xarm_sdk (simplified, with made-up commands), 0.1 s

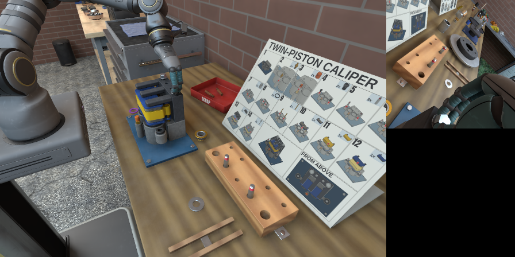R 438 -108 177, 1 1 -100, -12 -99 -1, 9, tips 14 27 104, 20 48 106, 5 49 105. Base. Camera 252 -620 457, 33 72 -62, 90 -44 -3
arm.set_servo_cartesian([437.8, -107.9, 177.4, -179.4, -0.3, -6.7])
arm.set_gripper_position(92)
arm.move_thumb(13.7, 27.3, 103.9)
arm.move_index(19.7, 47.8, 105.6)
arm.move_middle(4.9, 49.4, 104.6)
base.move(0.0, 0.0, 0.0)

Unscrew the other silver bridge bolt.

arm.set_servo_cartesian([436.7, -107.1, 178.1, -179.9, -0.1, 34.3])
arm.set_gripper_position(0)
arm.move_thumb(14.2, 42.6, 98.0)
arm.move_index(17.8, 38.8, 101.9)
arm.move_middle(5.1, 41.7, 100.9)
base.move(0.0, 0.1, 0.0)
